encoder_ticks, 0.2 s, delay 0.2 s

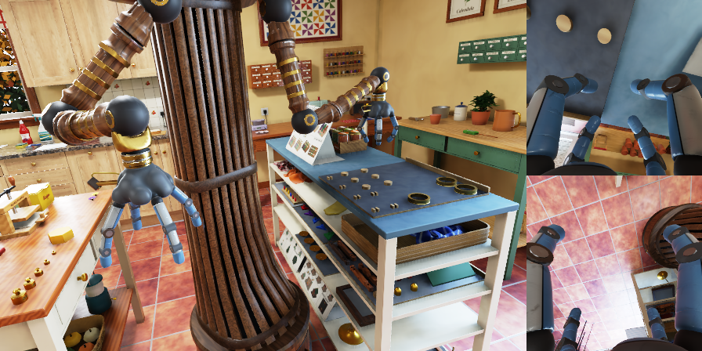R joints -62 -48 69 123 45 -98 -81, 376 -508 154, 0 0 -100, 0 100 0, 195, tips 0 -110 179, 109 0 179, 0 109 179, -109 0 179. L joints -15 13 81 114 -14 -115 -41, 321 625 142, 0 1 -100, -85 -53 -1, 79, tips 0 49 179, 49 0 179, 0 -49 179, -49 0 179. Torso joints 642. Base. Camera 1030 -733 505, -71 62 -33, 68 73 -9
1342,1497,2836,3443,2559,936,1132,195,0,-110,179,109,0,179,0,109,179,-109,0,179,1876,2192,2975,3347,1887,744,1585,79,0,49,179,49,0,179,0,-49,179,-49,0,179,642,0,0,2048

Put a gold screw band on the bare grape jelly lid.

1342,1497,2835,3442,2559,937,1131,195,0,-110,179,109,0,179,0,109,179,-109,0,179,1679,2211,3048,3347,1870,755,1796,79,0,49,179,49,0,179,0,-49,179,-49,0,179,642,0,0,2048
